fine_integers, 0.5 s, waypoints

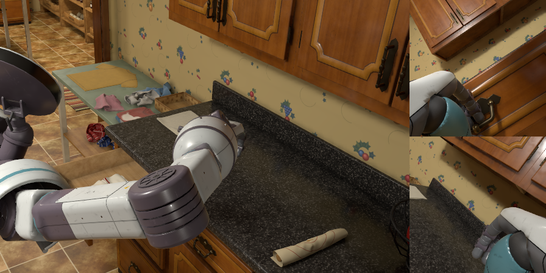R 689 -233 1210, 29 13 -95, 86 39 32, 27, tips 21 34 153, 29 82 154, 6 81 155. L 349 393 755, 74 -3 -67, -67 3 -74, 21, tips 21 -37 153, 30 -79 155, 6 -78 154. Base. Camera -179 -1171 1957, 56 68 -47, 79 -60 6
68909,-23298,120951,15905,24701,4007,2679,2119,3430,15287,2945,8157,15408,579,8142,15450,34862,39292,75493,-16957,17633,-7832,2108,2130,-3723,15300,3003,-7920,15479,556,-7822,15400,0,0,0

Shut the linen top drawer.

68920,-23309,120952,15907,24703,4005,2677,2117,3441,15287,2947,8152,15410,584,8209,15461,34985,39294,75405,-16973,17688,-7797,616,2141,-4500,15343,3003,-6946,15490,553,-6988,15485,13,0,-1
